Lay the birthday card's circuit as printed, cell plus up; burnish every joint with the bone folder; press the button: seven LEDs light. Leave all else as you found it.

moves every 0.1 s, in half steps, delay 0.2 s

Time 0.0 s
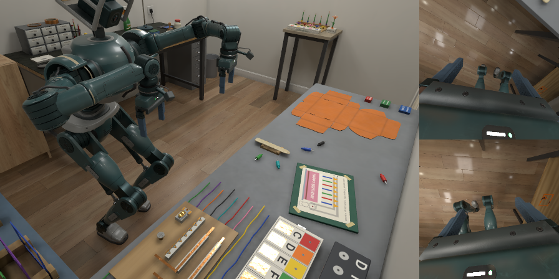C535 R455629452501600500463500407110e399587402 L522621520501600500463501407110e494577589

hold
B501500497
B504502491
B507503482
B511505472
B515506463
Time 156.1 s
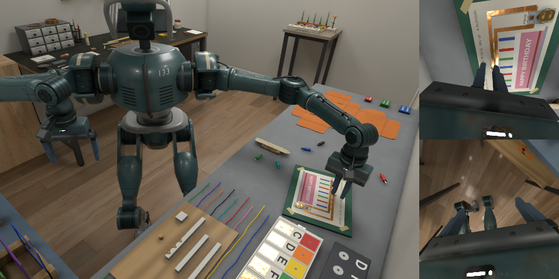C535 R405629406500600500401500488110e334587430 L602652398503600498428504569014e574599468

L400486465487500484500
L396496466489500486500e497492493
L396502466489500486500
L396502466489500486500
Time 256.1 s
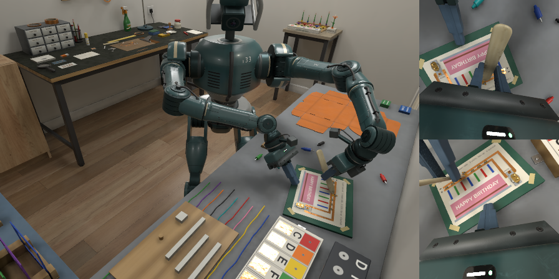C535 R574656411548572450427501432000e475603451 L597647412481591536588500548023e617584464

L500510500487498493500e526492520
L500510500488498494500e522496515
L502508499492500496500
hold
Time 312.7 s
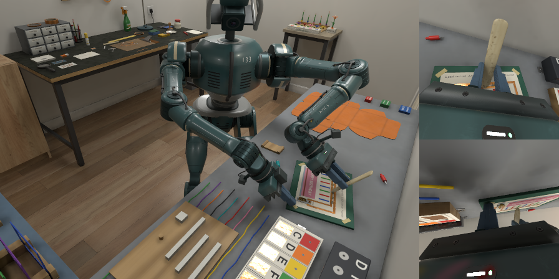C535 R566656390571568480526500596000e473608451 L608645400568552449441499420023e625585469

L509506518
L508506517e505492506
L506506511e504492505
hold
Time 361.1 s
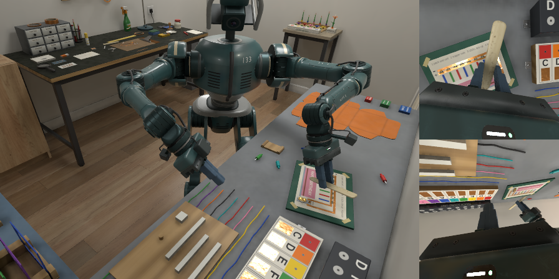C535 R510623378570569481526500596000e439594456 L590642397524589462416500446023e628586471

L489498534504538502500
L488500536504538502500e525496528
L488502536504538502500
L488500536504538502500
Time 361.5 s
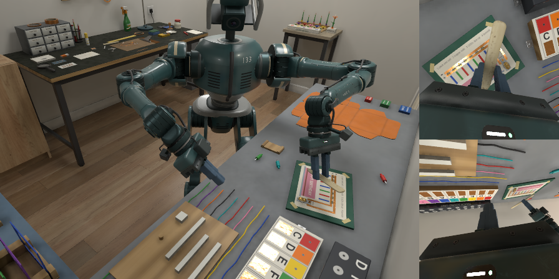C535 R510623378570569481526500596000e439594456 L588641404512591459404500472023e635587478

L489500534503538500500
L490500536504538499500
L489500534504538499500
L488500536506538501500
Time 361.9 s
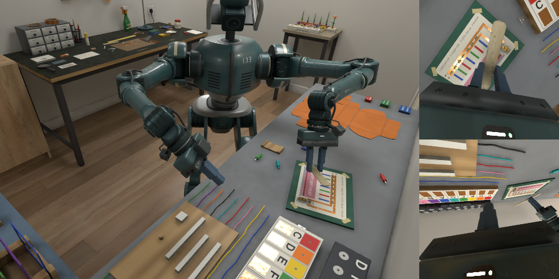C535 R510623378570569481526500596000e439594456 L585641412500592460400500500023e641587484

L490500536503538500500
L490498536503538500500
L488500536504538499500
L488500533504538499500
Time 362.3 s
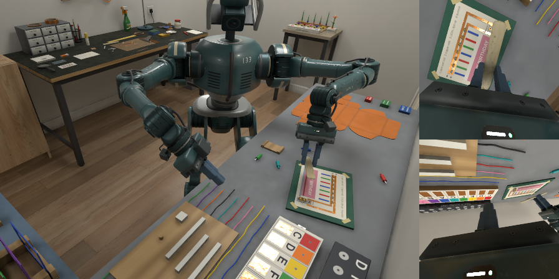C535 R510623378570569481526500596000e439594456 L583642419489593464404500528023e645589489

L488500536503538497500e510500515
L490500536503538497500e511498517
L489500534503538497500e507498512
L489500534504538499500
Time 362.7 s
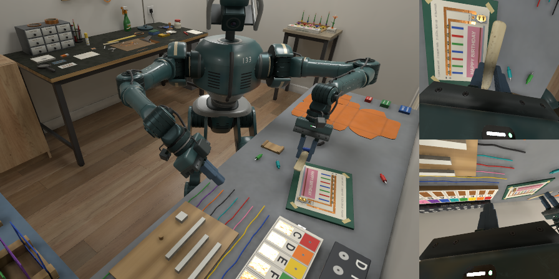C535 R510623378570569481526500596000e439594456 L580641427481594471416500554023e647590492

L488500536503538497500
L489500537503538497500
L489500537503538497500
L489498534502538499500
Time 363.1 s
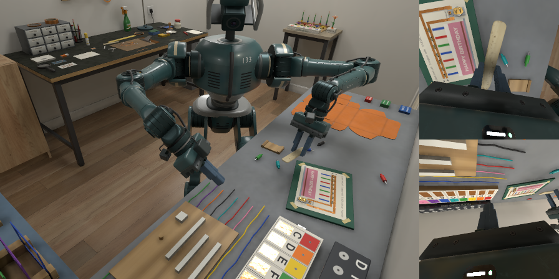C535 R510623378570569481526500596000e439594456 L578641435476595479434500575023e648590494

L489500534500538497500
L488500536502538496500
L488500536502538496500
L489500534502538499500
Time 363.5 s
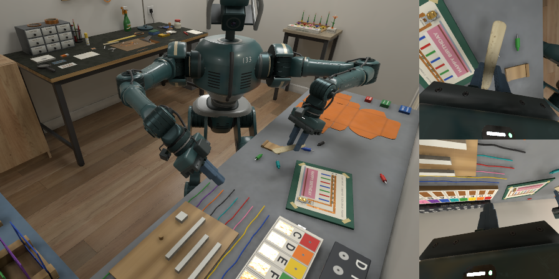C535 R510623378570569481526500596000e439594456 L576641442473596488458500591023e649591495

L489502534502538499500e501496502
L489502534500538497500e499494498
L489502532499538496500e495494494
L491504530500538497500
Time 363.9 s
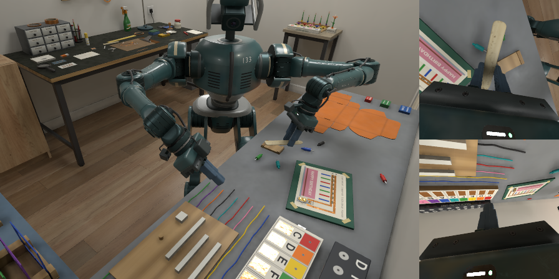C535 R510623378570569481526500596000e439594456 L573642450473596496485499599023e649591495

L490506529500538497500
L491508527499538496500
L492512525499538496500
L493514523500538497500
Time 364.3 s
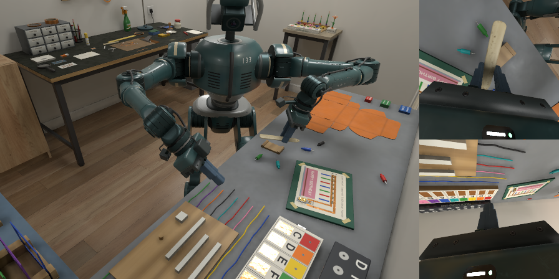C535 R510623378570569481526500596000e439594456 L571643456476597503513500599023e648591494

L493516521500538497500
L494518518497538497500
L494520512497534497500
L498520507499528498500
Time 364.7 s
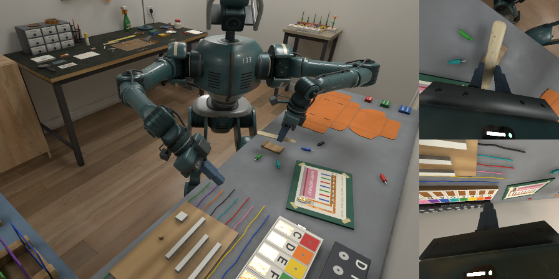C535 R510623378570569481526500596000e439594456 L570645461480598509540499592023e647591491

L500518503499522498500e497498493
L500514503499514498500
L500506500500508500500
L500502500500502500500
